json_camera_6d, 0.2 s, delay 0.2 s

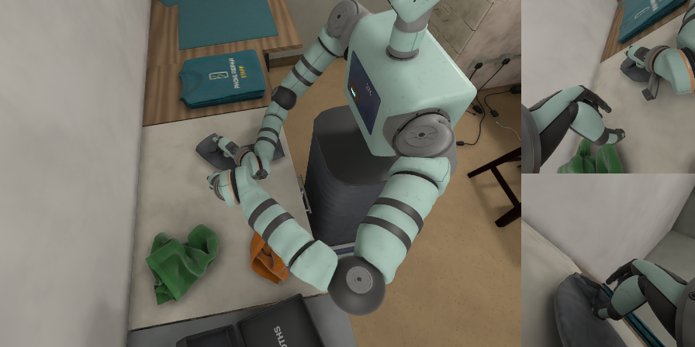R -153 -97 982, -49 -7 87, -54 -76 -37, 27, tips 13 13 104, 12 69 105, 5 37 62. L -105 55 774, 5 51 86, 76 54 -36, 22, tips 13 -15 104, 13 -64 105, 6 -36 62. Base. Camera 1648, -5 -51 -86
{"right": {"position": [-0.153, -0.097, 0.982], "rotation": [-0.683, 0.649, -0.336, -0.539, -0.758, -0.367], "gripper": 0.027, "thumb": [0.013, 0.013, 0.104], "index": [0.012, 0.069, 0.105], "middle": [0.005, 0.037, 0.062]}, "left": {"position": [-0.105, 0.055, 0.774], "rotation": [0.649, -0.671, 0.358, 0.759, 0.541, -0.362], "gripper": 0.022, "thumb": [0.013, -0.015, 0.104], "index": [0.013, -0.064, 0.105], "middle": [0.006, -0.036, 0.062]}, "base": [0.000, 0.000, 0.000]}

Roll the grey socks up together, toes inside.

{"right": {"position": [-0.153, -0.098, 0.980], "rotation": [-0.682, 0.649, -0.336, -0.540, -0.757, -0.367], "gripper": 0.035, "thumb": [0.012, 0.005, 0.104], "index": [0.013, 0.069, 0.105], "middle": [0.005, 0.037, 0.062]}, "left": {"position": [-0.105, 0.055, 0.774], "rotation": [0.649, -0.671, 0.358, 0.759, 0.541, -0.362], "gripper": 0.022, "thumb": [0.013, -0.015, 0.104], "index": [0.013, -0.064, 0.105], "middle": [0.005, -0.036, 0.062]}, "base": [0.000, 0.000, 0.000]}
